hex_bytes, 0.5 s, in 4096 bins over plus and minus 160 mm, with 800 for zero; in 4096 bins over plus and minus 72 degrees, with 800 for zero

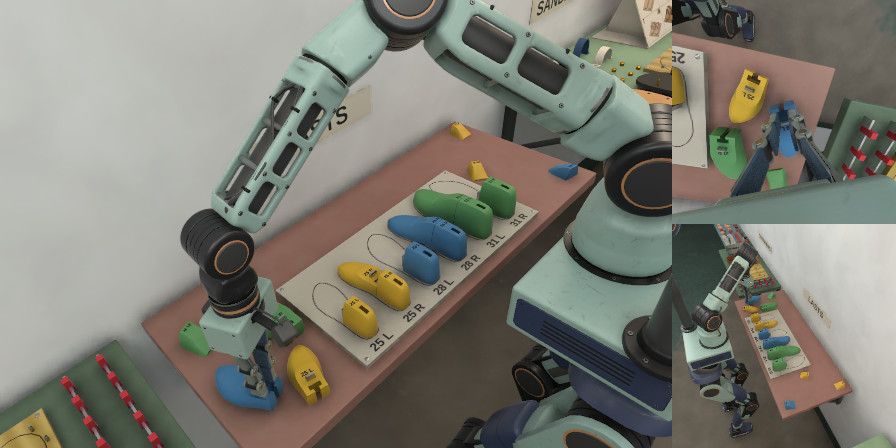R -179 662 435, 0 100 0, -35 0 -94, 15. Base. Camera 724, -6 64 76, 100 10 0

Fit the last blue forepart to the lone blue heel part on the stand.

94F45D5458007F886AFFF800800800
